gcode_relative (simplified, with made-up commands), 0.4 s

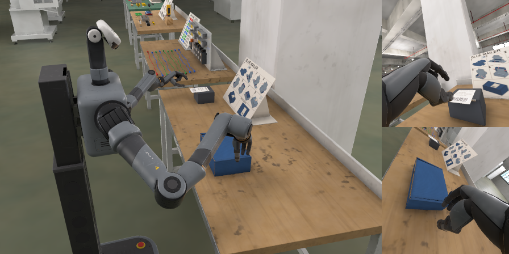R 549 -188 139, 1 4 -100, 58 82 4, 36, tips 17 20 123, 26 73 125, 6 73 124, -15 74 121. L 571 709 137, 85 -7 -52, -49 -47 -73, 17, tips 17 -23 123, 26 -70 125, 6 -44 74, -13 -41 66. Base. Camera 18 -1294 907, 25 85 -46, 96 -29 -1

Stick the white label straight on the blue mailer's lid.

T1 G91 G1 X-0.1 Y0.0 Z-0.4 A0.0 B0.0 C0.0 S36.2
T2 G91 G1 X20.7 Y2.7 Z-44.6 A-0.5 B0.1 C0.0 S17.2
